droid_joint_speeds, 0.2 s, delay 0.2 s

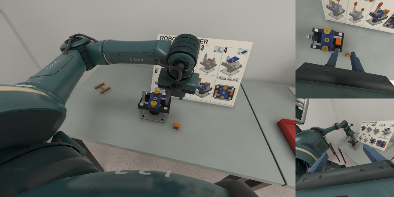R joints 0 54 48 119 -37 92 -32, 280 -302 362, 17 97 -19, 98 -18 -5, 110. L joints 84 40 -78 120 -111 102 92, 441 147 161, 34 11 -93, 28 -96 -1, 38. Torso joints 355. Base. Head 33 45. Camera 98 44 485, 60 38 -70, 54 -84 0

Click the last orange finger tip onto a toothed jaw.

[0.00, -0.01, 0.00, 0.00, 0.00, 0.00, 0.00, 0.00, -0.37, -0.10, -0.26, -0.09, -0.33, -0.29, -0.03, 0.62, 0.002, 0.000, 0.000, 0.00, 0.00, 0.00]
